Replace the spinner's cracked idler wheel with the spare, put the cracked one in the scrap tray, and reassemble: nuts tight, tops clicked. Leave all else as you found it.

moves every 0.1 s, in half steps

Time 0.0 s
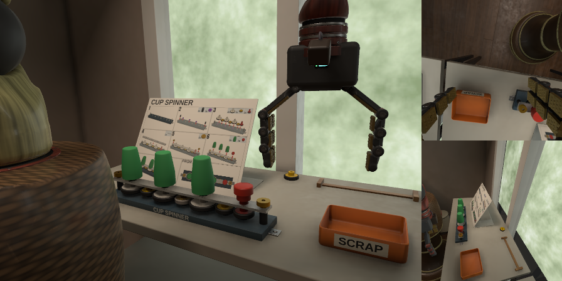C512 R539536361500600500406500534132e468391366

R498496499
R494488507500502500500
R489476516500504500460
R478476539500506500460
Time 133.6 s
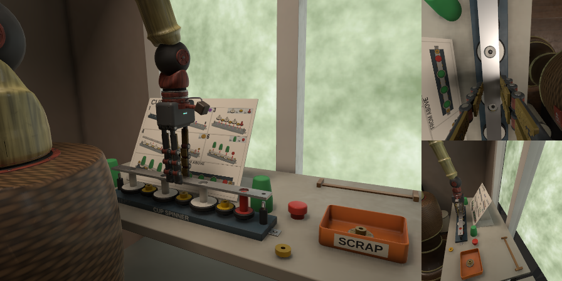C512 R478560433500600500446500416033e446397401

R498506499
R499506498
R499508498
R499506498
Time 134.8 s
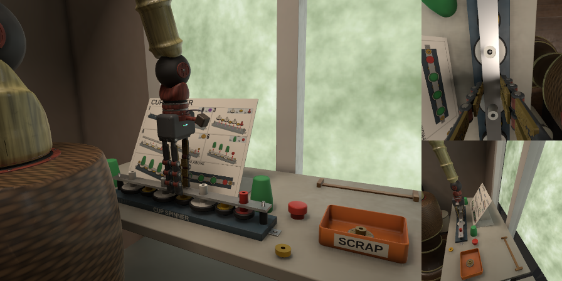C512 R478567433500600500446500416033e450401405

R499504498
R498496499
hold
hold
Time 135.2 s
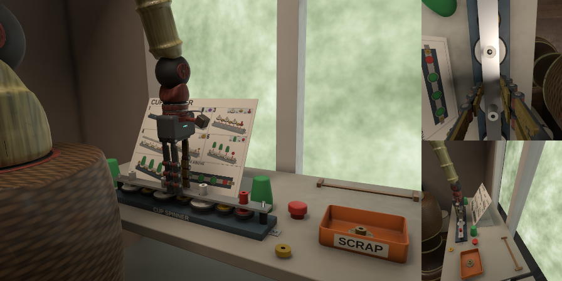C512 R478567433500600500446500416033e450401405

R499496498
hold
hold
R498498499500500500513
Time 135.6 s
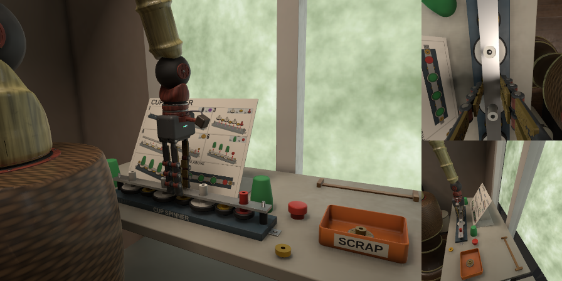C512 R478567432500600500446500416033e450401405

hold
hold
hold
hold
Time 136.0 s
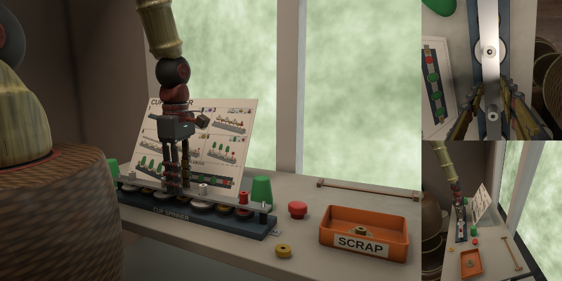C512 R478567433500600500446500416036e450401405

R499496498
hold
hold
hold
hold
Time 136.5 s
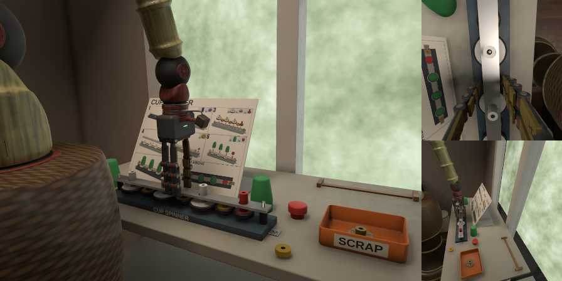C512 R478567432500600500446500416046e450401405

R500476500
R496452501500498500500
R479432506500486500500
R457432512500470500497
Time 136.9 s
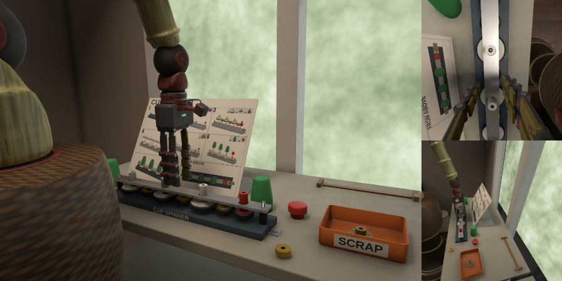C512 R477558433500600500450500414046e444396401

R428454525500460500500
R405484532500454500500
R397498536499450502500
R396500536499450502500
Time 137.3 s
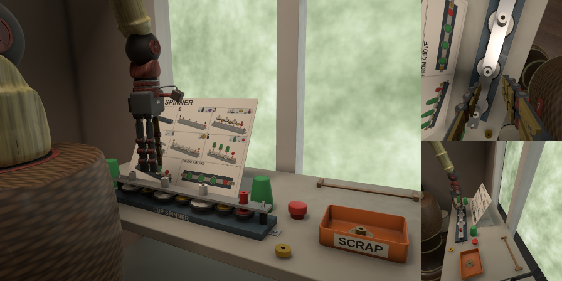C512 R459553440501600500480500402043e432391400

R396498536501450502500
R396498534501450502500
R396498534501450504500
R394500533501450504500
